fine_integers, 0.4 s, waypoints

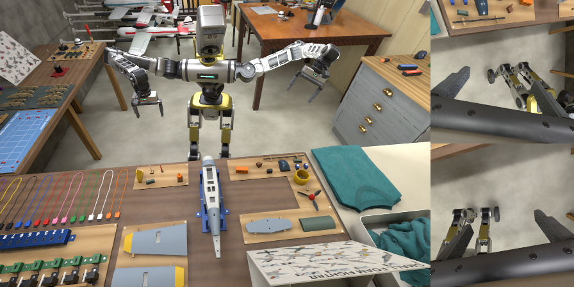R 360 -270 187, 0 0 -100, 17 -98 0, 110. L 266 467 283, 20 -41 -89, -25 -90 36, 110. Base. Camera 1167 123 851, -69 -5 -72, -8 100 0
35982,-27028,18699,31279,2726,18,11000,26581,46678,28289,26999,-2925,3464,11000,0,0,0

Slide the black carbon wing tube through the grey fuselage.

35999,-26999,18673,31268,2722,13,11000,31814,49238,19719,23780,-7118,5690,11000,0,1,0
